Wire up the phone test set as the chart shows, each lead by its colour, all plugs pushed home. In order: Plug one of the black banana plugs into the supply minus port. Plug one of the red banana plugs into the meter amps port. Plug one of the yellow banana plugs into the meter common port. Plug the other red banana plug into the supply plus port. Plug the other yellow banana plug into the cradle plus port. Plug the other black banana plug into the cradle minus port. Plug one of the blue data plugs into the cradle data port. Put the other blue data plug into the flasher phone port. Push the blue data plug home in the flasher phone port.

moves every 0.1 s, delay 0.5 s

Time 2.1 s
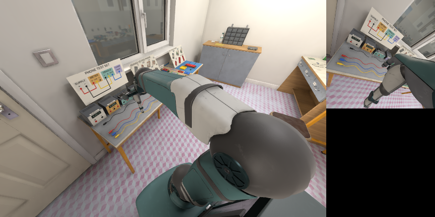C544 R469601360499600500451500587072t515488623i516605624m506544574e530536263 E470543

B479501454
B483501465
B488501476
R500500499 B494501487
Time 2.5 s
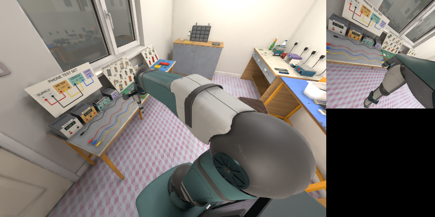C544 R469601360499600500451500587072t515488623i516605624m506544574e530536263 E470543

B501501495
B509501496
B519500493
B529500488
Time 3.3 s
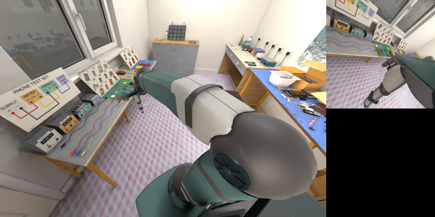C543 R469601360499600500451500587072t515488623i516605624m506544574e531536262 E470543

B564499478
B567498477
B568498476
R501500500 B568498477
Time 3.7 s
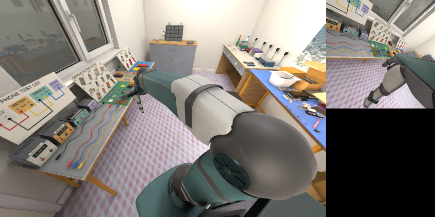C543 R469601360499600500451500587072t515488623i516605624m506544574e532536259 E470543

B567498478
B564498479
B560498482
B555499484
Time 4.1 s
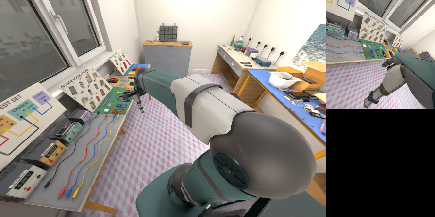C544 R469601360499600500451500587072t515488623i516605624m506544574e533536258 E470543

B548499486
R500500500 B540499487
B532499490
B522499495
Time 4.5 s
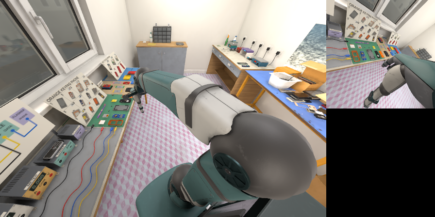C544 R469602360499600499451500587072t515488623i516605624m506544574e531536261 E470543

B512500498
hold
hold
hold
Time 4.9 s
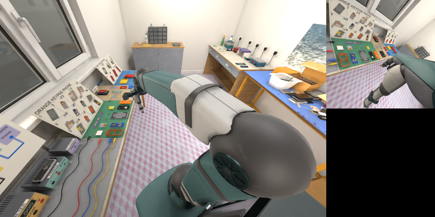C544 R469602360499600499451500587072t515488623i516605624m506544574e532536260 E470543

hold
E501500
E513501
E537504
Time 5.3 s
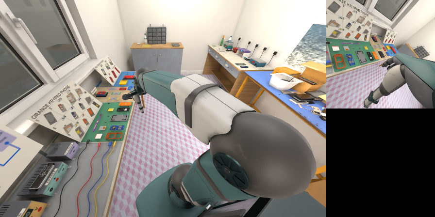C544 R469602360499600499451500587072t515488623i516605624m506544574e531536261 E470543

E568508
E600512
E626514
E644516
E652517
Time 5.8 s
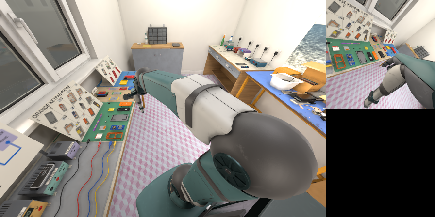C544 R471602361499600500452500588072t515488623i516605624m506544574e531536261 E471543

E649517
E636516
E614513
E585510
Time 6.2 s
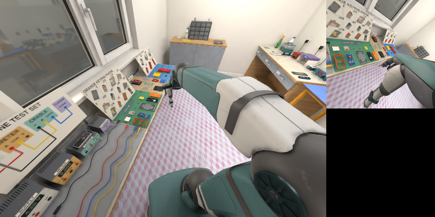C546 R522600363499600500487500599072t515488623i516605624m506544574e542535248 E492546

E550506
hold
hold
hold
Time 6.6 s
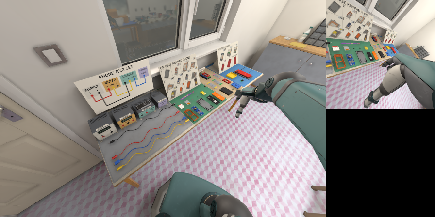C550 R601599324499600500549500587072t515488623i516605624m506544574e548533220 E529550

hold
hold
hold
R490504503500498500500t500505501i500491501
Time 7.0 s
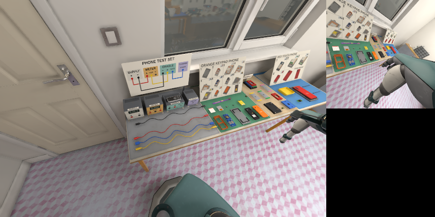C552 R625598291499600501572500569072t515488623i516605624m506544574e544532207 E545552

R480508506501496501500t500512501i500483499
R470512508502495501500t500512501i500484497
R464515512502493501500t500512499i500486488
R458518519502491502500t500511493i500488484
R453521524502489503500t500513486i501489487
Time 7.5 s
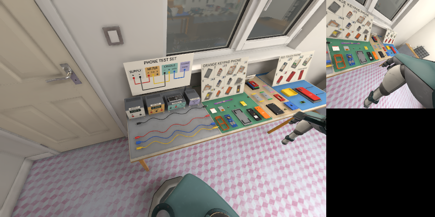C552 R625598290499600501573500569071t515488623i516605624m506544574e544532207 E546552

R448522524502488503500t500511484i501490493
R444522521502488503500t501511488i501490499
R443522518503488503500t501512494i500495500
R441522515503488503500i500495500
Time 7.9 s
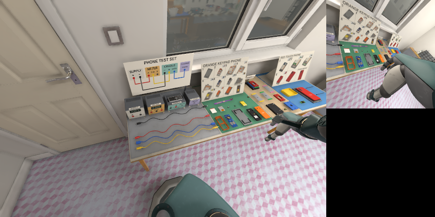C552 R609605296498600503564499576042t515505623i516581614m506544574e543533202 E546552

R440521511503487503500t500505499i500499499
R440521511503487503500t500500499i501495498m500500499
R441522514503487504500t500499500i500498500m500500501
R442522517502488504500t501502500m500500501
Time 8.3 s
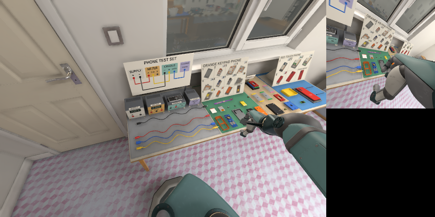C552 R588615305494600505550499587022t516519607i517569608m506544574e546533200 E546552

R441522516502488504500t501504500m500500501
R440522513502488504500t500502499i500498499
R440522511501489505500t500506498i501492497m500500497
R440523511501489505500t500501499i500498499m500500499
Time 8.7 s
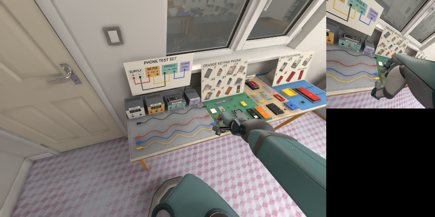C552 R567623310490599507535497594016t517524606i517567607m506544574e549533200 E546552

R440523512501490505500t501505499i501496499m500500498
R441522513501490505500t500499502i499504502m500500502
R442522514501491504500t500499501
R442523515501492505500
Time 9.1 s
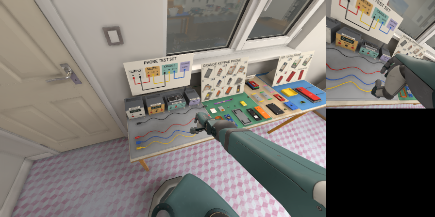C552 R543632316484598507518496598013t517527606i517566607m506543575e553531210 E546552

R442523515500493505500
R442522515500493504500
R443522515500494504500
R444522514500495505500
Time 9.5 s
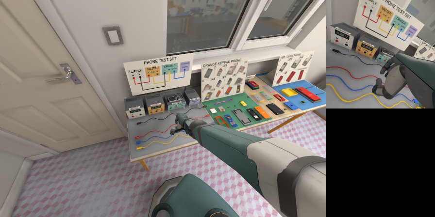C552 R519642322478597505503496600008t518530606i518563607m506543573e550532227 E546552

R446522513500496505500
R449520513500496504500
R456517511500497503500
R464514509500498503500
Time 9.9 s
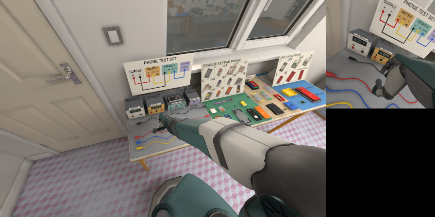C552 R493653331472596501492496600011t517528606i517566608m506543575e538539248 E546552

R473511507
R481508505500499502500
R490504502
hold
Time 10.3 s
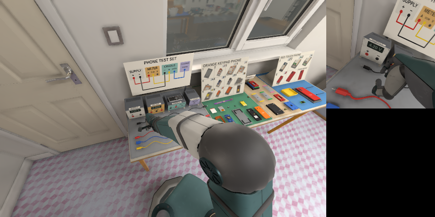C552 R474661336467594499486497599011t517528606i517566608m506543575e529546257 E546552

R500500500
hold
R500500501
R497503505
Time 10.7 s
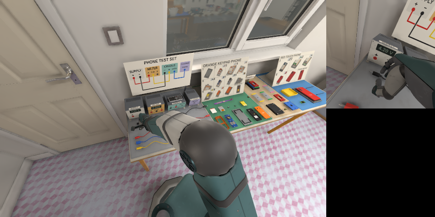C552 R463665339465594498485497599011t517528606i517566608m506543575e522552262 E546552

R494507509500501501500
R492512513500502502500
R492514515500502503500
R494516512501502502500
R497517507
R499514503
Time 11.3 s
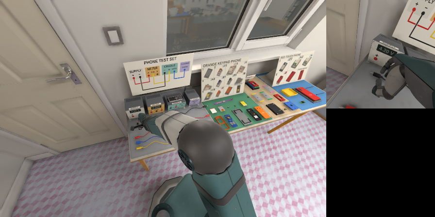C552 R462665340464593498485496599011t517528606i517566608m506543575e521554264 E546552

R500510501
R500506500
hold
Rt500499501
